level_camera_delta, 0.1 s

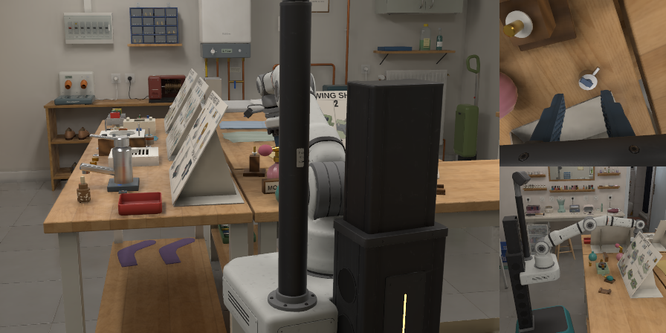R 103 391 1927, 19 98 0, 21 -4 98, 39. Base. Camera 460, 0 22 98, 100 0 0

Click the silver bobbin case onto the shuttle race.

R503515506500501500500 B500500500
